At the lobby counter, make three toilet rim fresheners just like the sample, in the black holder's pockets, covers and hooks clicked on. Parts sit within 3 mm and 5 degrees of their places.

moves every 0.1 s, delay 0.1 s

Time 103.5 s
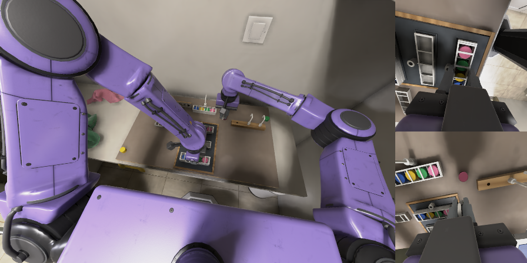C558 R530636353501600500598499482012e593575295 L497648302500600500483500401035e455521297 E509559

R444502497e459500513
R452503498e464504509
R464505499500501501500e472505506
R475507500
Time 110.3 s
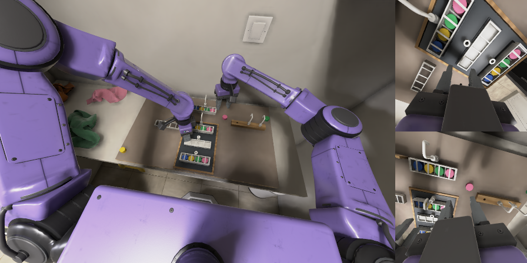C559 R533629362499600500596500526042e586574298 L485640330500600499530499405041e439522299 E509559

R513538505e502522497 L469500571501466500500
R504536501500498500500 L470500571501467500500
R501529500 L471500571501467501500
R500519499 L471500571501467501500
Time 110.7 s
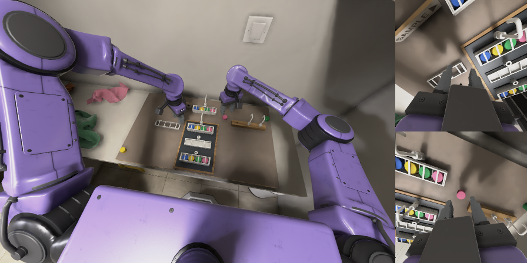C559 R539641364500600500594500534042e588581296 L475640355501600499565499424041e435528305 E509559

R499511500 L471500571501466500500e503535521
L471500571501466500500e504541522
R499502500 L471500570501467500500
L474500564501470500500
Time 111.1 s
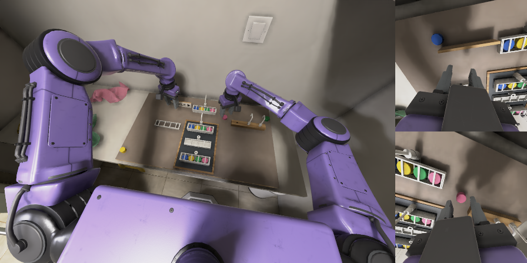C559 R539645364500600500594500534042e588584296 L464640379500600499590499456041e436539312 E509559

L479501553501475500500
L487507534501483500500
L494513518
L500514506
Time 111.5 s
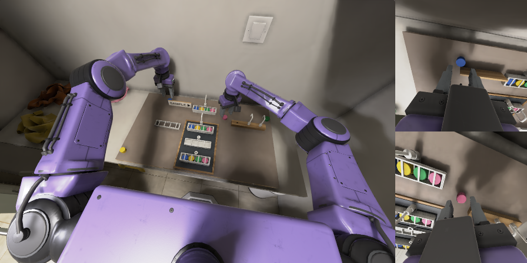C559 R539645364500600500594500534042e588584296 L457641395500600499598499482041e440556318 E509559

L501510502
L501505500
hold
hold
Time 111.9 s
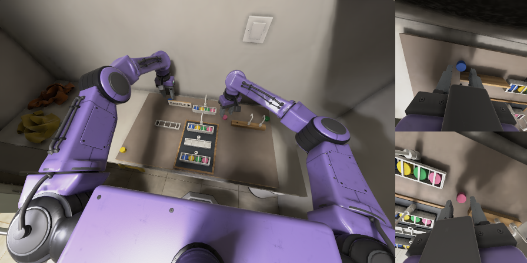C559 R539645364500600500594500534042e588584296 L457645397500600500599500483041e441561319 E509559

hold
hold
R500506500 L500506499
R501512500 L500512498
R501517500 L500517498
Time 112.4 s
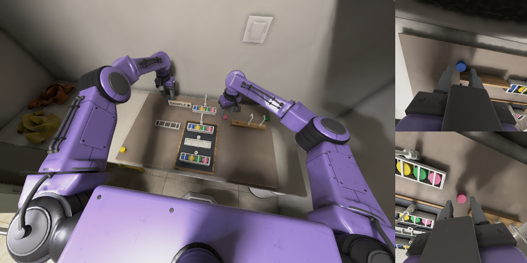C559 R539645364500600500594500534042e588584296 L457645396500600500599500483041e441561319 E509559

R500516500 L501516499
R500512500 L500512500
R500508499500500500481 L500507500500500500482
L500504499
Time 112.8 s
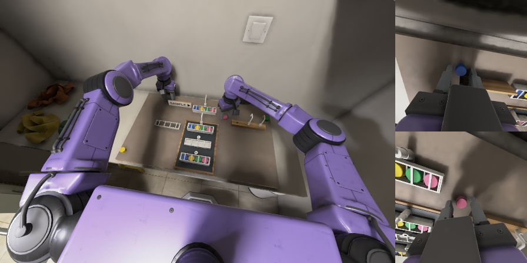C559 R539651364500600500594500534040e587586296 L457651396500600500599500483041e441564320 E509559

hold
hold
R500500500 L500499500
R500491500 L500491500
R499482498500499500500e503495500 L500481500
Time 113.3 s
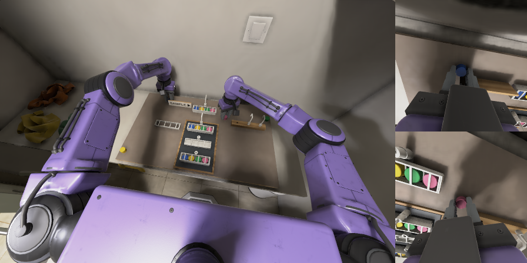C558 R539651364500600500594500534026e587586296 L457651396500600500598500483026e441564320 E509559

R494475490500495500500 L501470499
R487475478500490500500 L502467495500502500500
R479476465500484500500 L507472483500508500500
R474478456500480500500e515491495 L513482468500515500500
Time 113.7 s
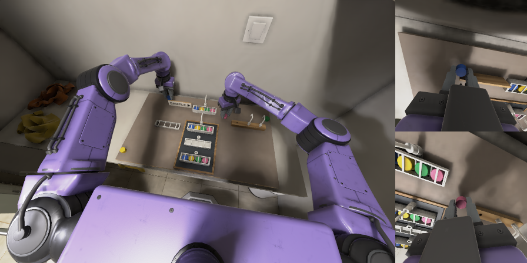C559 R537645361500600500592500539026e589584296 L458643396500600500598500482026e440558319 E509559

R469485448499477500500e512497495 L519491455500522500500
R466492444499475500500e508501496 L522496449500525500500
R465498442499474500500e504501498 L521498451499524500500
R465500443500473500500e500501500 L518500458499521500500
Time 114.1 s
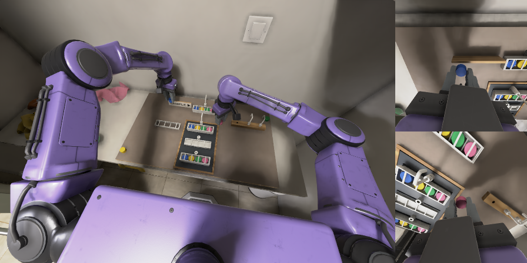C559 R528639346500600500580500561026e594582294 L463639383500600501592500462026e438543314 E509559

R468501449500476500500e497503501 L514501468499516500500
R473503456499479500500e494505502 L510501477499511500500
R479506467499485500500e494506502 L507500485500507500500
R486508477499489500500e495508501 L504500491500504500500
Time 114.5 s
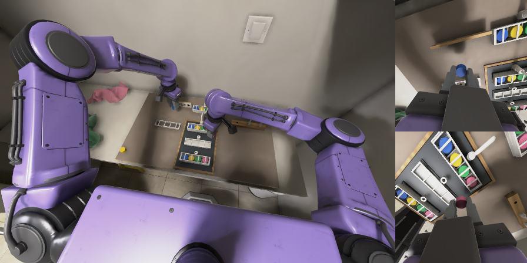C558 R517639328500600501559499581026e594582294 L468639371500600500582500443026e436535310 E509559

R492508486e496505501
R496505492500496500500e498504500 L501500499499501500500
R498503496
L500500500
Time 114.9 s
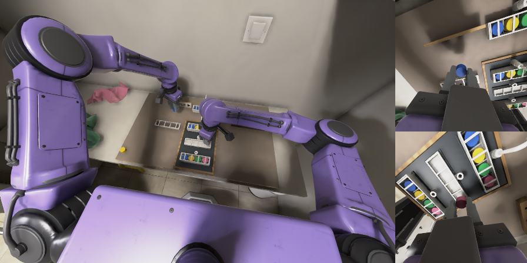C559 R513641321500600500551500586026e592584294 L469639368500600500580500440026e436534309 E509559

hold
hold
hold
R499508500
R499515500
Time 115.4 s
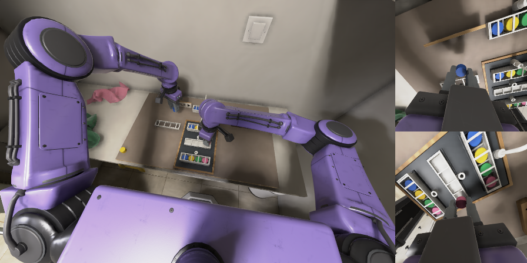C559 R513642321500600500550500587026e592585294 L469639368500600500580500440026e436534309 E509559

R499519499
R499516499
R500512500
R500508500500500500507
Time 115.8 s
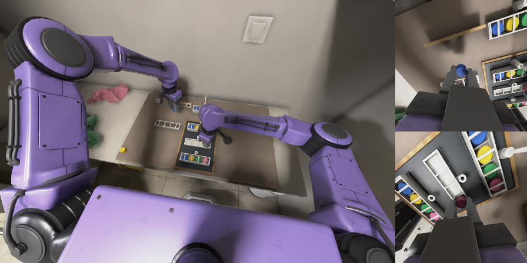C559 R512647321500600500550500587026e592587294 L469639368500600500580500440026e436534309 E509559

R500504500
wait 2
L501499499
L503494492501504500500
R500498500 L508490482501509500500e495488491
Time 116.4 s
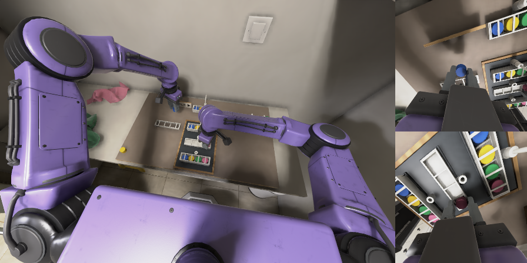C559 R512649321500600500550500587033e591588294 L469639368500600500580500440026e436534309 E509559

R500490500e501498500 L513490468500515500500
R500479499e500491502 L519494457500521500500
R500467499e501483503 L523497447500525500500
R502460500500500500509e503477503 L525500442500528500500
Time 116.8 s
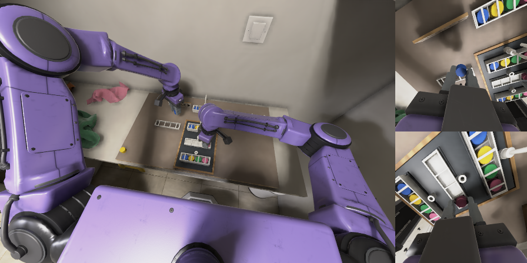C559 R512646321500600500550500587033e592587294 L473636360500600500570500429026e435529306 E509559

R511457505e508475500 L526500439499530500500
R523460511 L525501440499530500500
R541474519 L523506447499526500500
R555487526e535495480 L519512456500521500500
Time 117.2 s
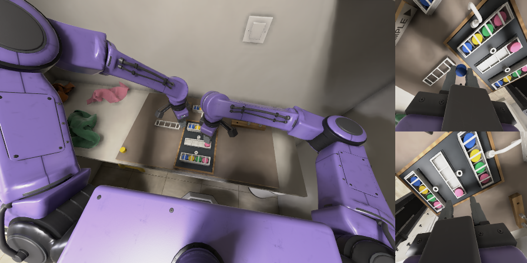C559 R514634322500600500550500587042e594579294 L481636342500600500546500411026e436523300 E509559

R566497531e535504477 L514515468500515500500
R569500533e534506475 L510514478499511500500
R569500533e528506477 L506510486499507500500
R568500532e525504478 L503506492
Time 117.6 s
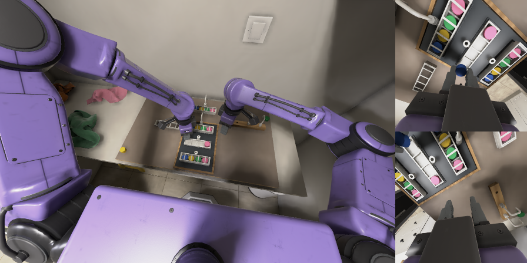C559 R535629332500600500550500587042e606579287 L487640327500600500521500402026e440521299 E509559

R568500532e520504481 L501502496500502500500
R568500532e516503484
R568500532e513502486
R568500532e508503491 L500500500
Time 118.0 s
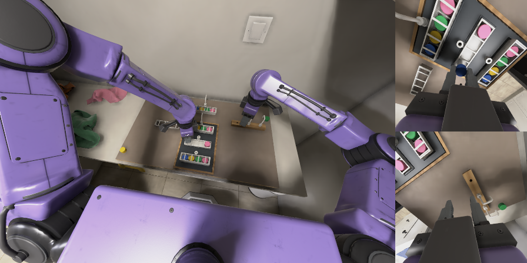C559 R559629343500600500550500587042e614580280 L488642325500600500518500402026e441522300 E509559

R568500532
R568500532
R565504530
R558509528e494503506
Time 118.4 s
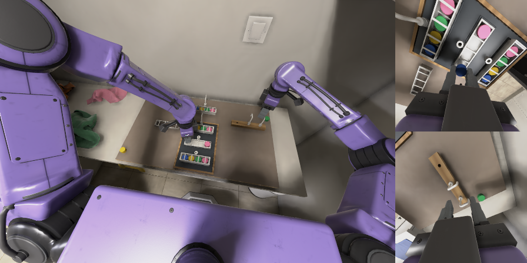C559 R582629354500600500550501587042e616581278 L488642325500600500518500402026e441522300 E509559

R539523519e493511506
R520535510e494518503
R504538503
R499531501
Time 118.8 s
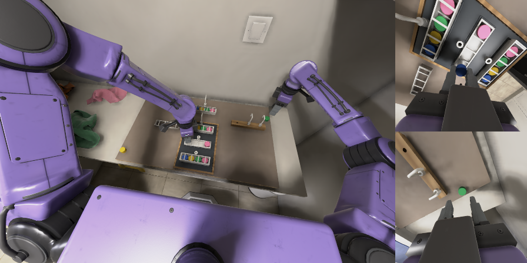C559 R598635361500600499550501587042e614583279 L488642325500600500518500402026e441522300 E509559

R499520500
R499512500
hold
hold
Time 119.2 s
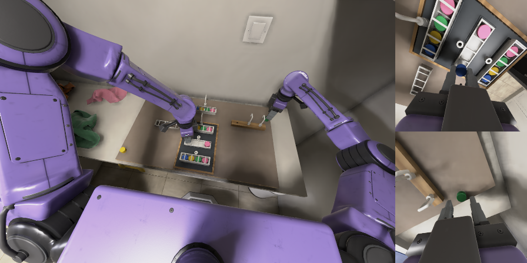C559 R598644362500600500550500587042e613587279 L488642325500600500518500402026e441522300 E509559

hold
hold
hold
R500506500 L500508500
R500513501 L500515500
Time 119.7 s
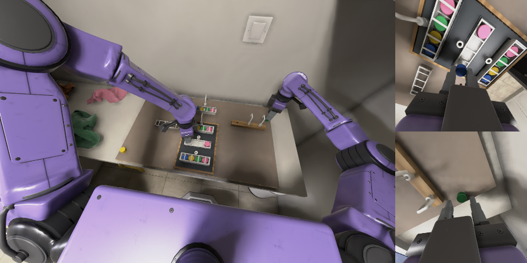C559 R598645362500600500550500587042e613587279 L488642325500600500518500402026e441522300 E509559

R500517501 L500519500
R500516501 L500517500
R499511500 L500512500
R499507499500500500481 L500508500500500500508
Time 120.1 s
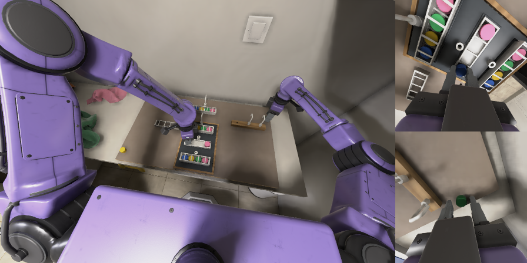C559 R598650362500600500550500587042e612588279 L488648325500600500518500402026e444524302 E509559

R499503500
R500502500
hold
hold
